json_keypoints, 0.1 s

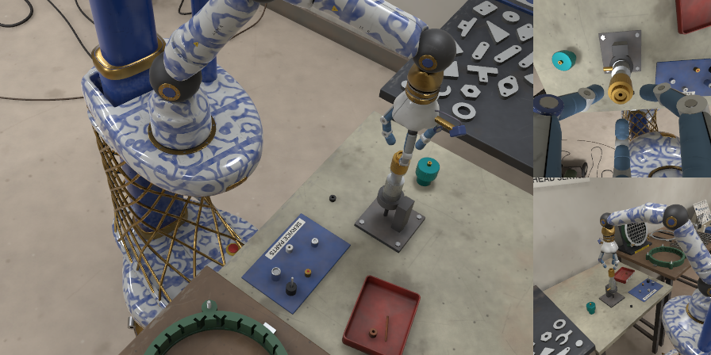R 487 274 257, -1 0 -100, -33 -94 0, 48, tips 0 -32 147, 28 16 147, -28 16 147. Base. Camera 983 -475 1213, -49 39 -78, 60 80 2
{"arm": {"points": [487.7, 273.4, 377.3, 498.2, 305.7, 257.4, 475.8, 241.9, 257.3], "thumb": [0.0, -32.1, 146.8], "index": [27.5, 15.6, 147.1], "middle": [-27.5, 15.8, 147.1]}, "base": [0.0, 0.0, 0.000]}

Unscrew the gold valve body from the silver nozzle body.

{"arm": {"points": [485.9, 274.6, 349.7, 497.1, 306.7, 229.8, 473.2, 243.3, 229.7], "thumb": [0.0, -32.2, 146.8], "index": [27.7, 15.6, 147.1], "middle": [-27.6, 15.9, 147.1]}, "base": [0.0, 0.1, 0.000]}
